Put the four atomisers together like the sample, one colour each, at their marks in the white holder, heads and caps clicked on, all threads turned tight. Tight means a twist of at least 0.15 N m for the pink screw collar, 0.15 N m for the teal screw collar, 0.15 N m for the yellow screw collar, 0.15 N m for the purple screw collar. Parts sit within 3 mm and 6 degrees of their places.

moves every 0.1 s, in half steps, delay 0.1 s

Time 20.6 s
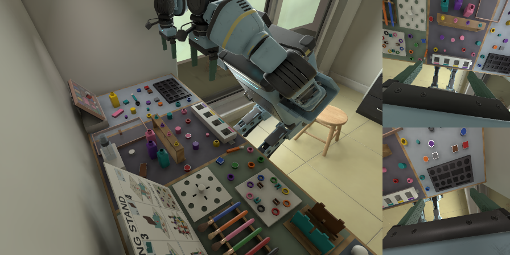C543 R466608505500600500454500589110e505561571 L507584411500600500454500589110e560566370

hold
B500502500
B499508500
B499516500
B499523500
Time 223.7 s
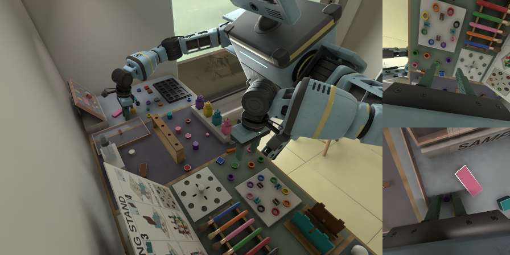C543 R410666448485598491448500585028e470602509 L539625353500600500415500448048e608569319

hold
hold
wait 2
R500478500
R504454501500502500500
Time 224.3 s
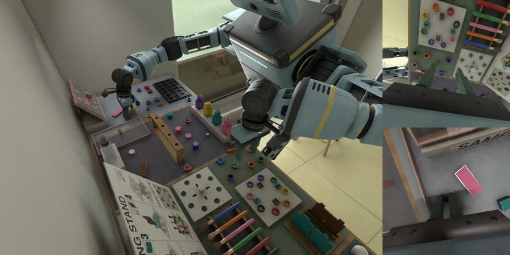C543 R410666448485598491448500585013e470602509 L539625353500600500415500448048e608569319

R524434502500508500500
R552428507501516498500e494464548
R580440511501526498500e497470559
R602462512501532498500e501484560
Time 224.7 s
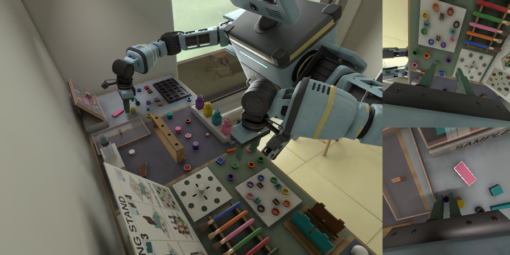C543 R415653448484598492453500588013e469596515 L538625353500600500415500448048e608569319

R612474513501534498500e503490552
R616474514501536498500
R617474512501538498500
R619474512502538499500
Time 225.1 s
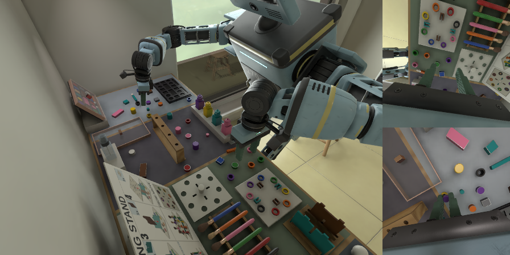C543 R438646451483598495477500597013e470593527 L538625353500600500415500448048e608569319

R618476514502538499500e501492511
R616476514501538498500e499488502
R619476512501538498500e498490493
R619474512501536498500e496490482
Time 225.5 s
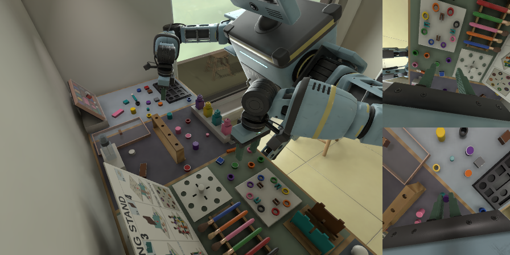C543 R464640453482598500505500600013e470591530 L538625353500600500415500448048e608569319

R619474512501536498500e495468470
R617476512501538498500e496450462
R611480510501536498500e498448452
R599486509501530498500e498456452
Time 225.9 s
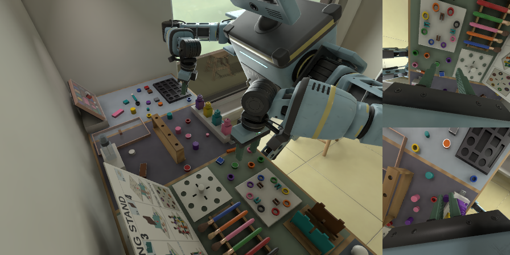C543 R489634456483598505532501595013e469585525 L539625353500600500415500448048e608569319

R570498508502522499500e500464459
R538508504502512499500e500480475
R515508500e501490490
hold
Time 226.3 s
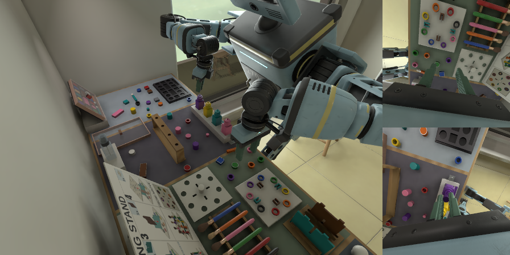C543 R505633457484598509547500588013e469577516 L539625353500600500415500448048e608569319

R502500501
hold
hold
hold
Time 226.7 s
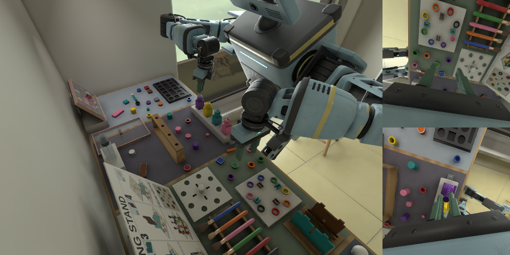C543 R505634458485598509547500588013e469577516 L539625353500600500415500448048e608569319

R499508502
R499516504
R499516504
R499514502
R500512500
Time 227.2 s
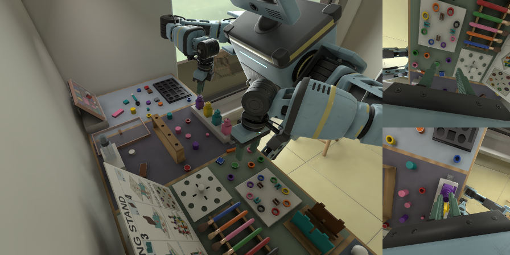C543 R505636458485598509547500588013e469579517 L538625353500600500415500448048e608569319

R498510499
R498510499500492500500
R500510500500486500500
R500510500500482500500
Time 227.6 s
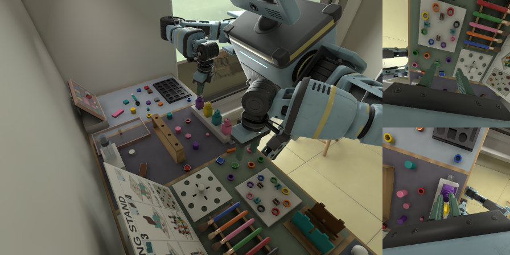C543 R505638458484598508545500589013e469580517 L539625353500600500415500448048e608569319

R500512500500480500500
R500512500500478500500
R500512500501480498500
R500512500501488498500
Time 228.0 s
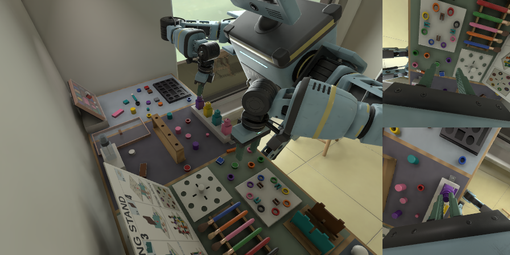C543 R505639458483598506532500595013e469581517 L539625353500600500415500448048e608569319

hold
hold
R500512500501498498510
R500512500501498498508
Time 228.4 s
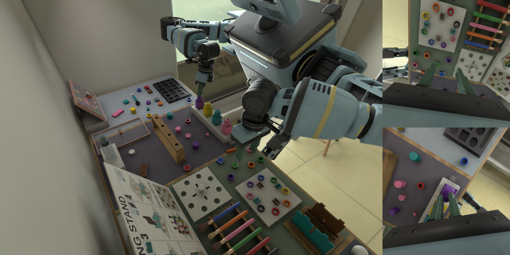C543 R505639458483598505527500596013e469581518 L539625353500600500415500448048e608569319

hold
hold
R502490501499500498500
R502474499496500491500
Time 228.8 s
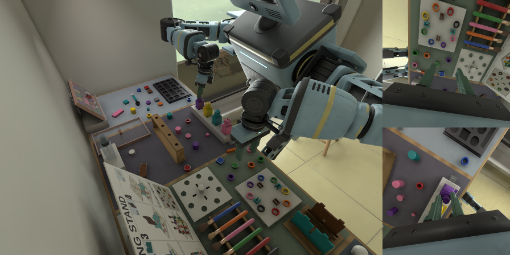C543 R505640458484599505526499596021e469582518 L538625353500600500415500448048e608569319

R502468499494500484500
R502474501494500476500
R502484501493500478500
R500492500497500489500
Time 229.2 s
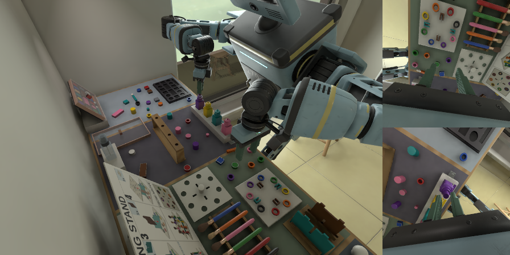C543 R505634458497600501526500596021e469581524 L539625353500600500415500448048e608569319

hold
hold
R500502500500500500485
hold
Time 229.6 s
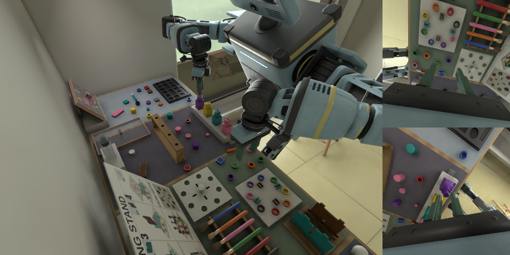C543 R505634458500600500526500596021e470582526 L539625353500600500415500448048e608569319

hold
hold
hold
R500510500
R500520500e500504500
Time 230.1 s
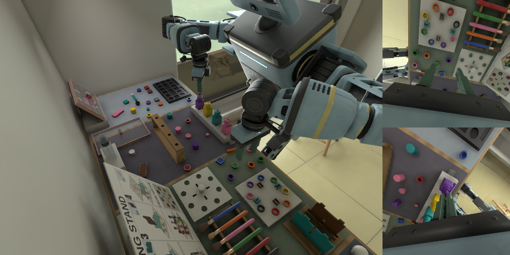C543 R505634458500600500526500596003e470582527 L539625353500600500415500448048e608569319

R500522500
R500520500
R500528500
R500530500
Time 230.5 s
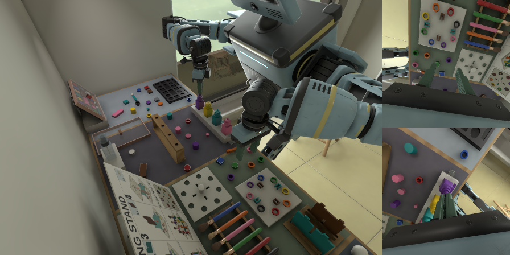C543 R505637458499600499526501596003e470582527 L539625353500600500415500448048e608569319

hold
R500532500
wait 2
R500508500
R498484501
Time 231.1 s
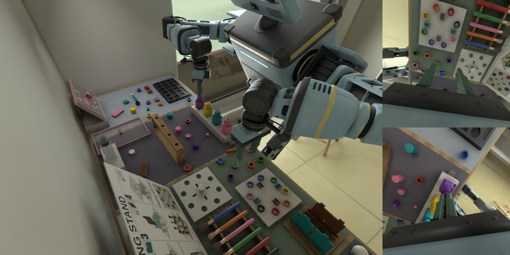C543 R505637458499600499526501596003e470583527 L539625353500600500415500448048e608569319

R485456500
R467440502500500500525
R431472505
R399516507e507514543
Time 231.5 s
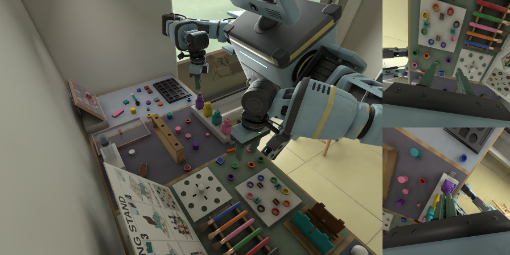C543 R502629458500600500526500596006e470579528 L539625353500600500415500448048e608569319

R382542508501498498500e507522543
R376546507
R376546507499498502500
R378548507
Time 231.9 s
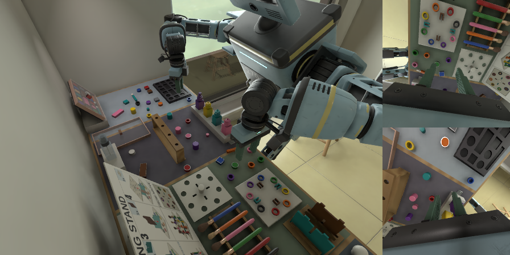C543 R477635460501600500525500597028e472583537 L538625353500600500415500448048e608569319

R378550507
R380550508499498502500e496518484
R389552506e495516478
R402552503e494520469
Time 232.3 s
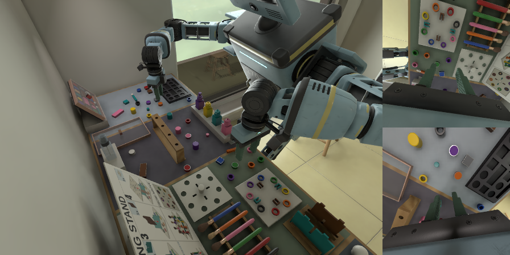C543 R451646462501600500524500597028e472588536 L538625353500600500415500448048e608569319

R434552501e496522476
R465544499
R488526499
R498508499
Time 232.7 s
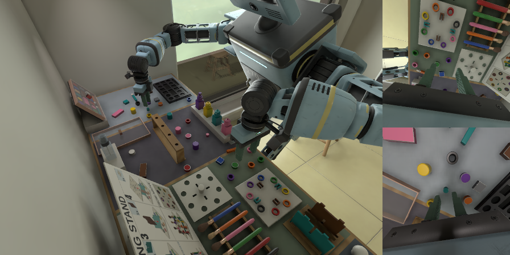C543 R436657463500600500524500597028e471593531 L538625353500600500415500448048e608569319

hold
hold
R501500498
hold
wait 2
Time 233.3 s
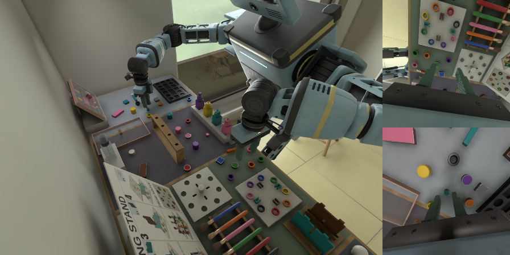C543 R436658463500600500524500597028e471593531 L538625353500600500415500448048e608569319

R500516500
R502532501
R502540501
R500536500
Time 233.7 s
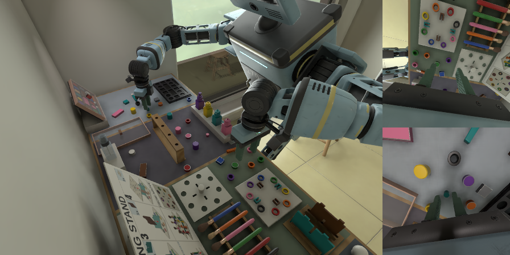C543 R436662463500600500524500597028e471595531 L538625353500600500415500448048e608569319

R500524500
hold
hold
R499498502500498500480
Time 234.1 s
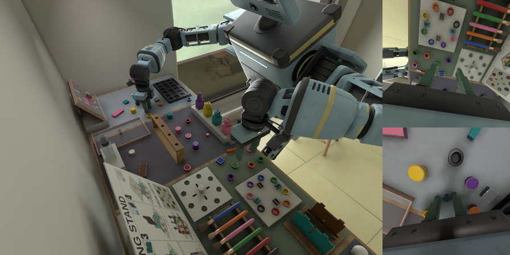C543 R436666463500600500524500597028e471597530 L538625353500600500415500448048e608569319

hold
R500500500
hold
hold
hold
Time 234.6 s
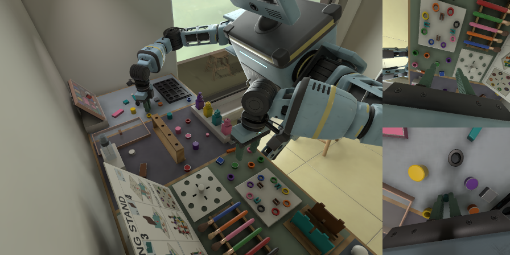C543 R436666463500600500523500597013e471597531 L539625353500600500415500448048e608569319

R504480499
R514458493
R546442481e497470503
R583440468e498470501
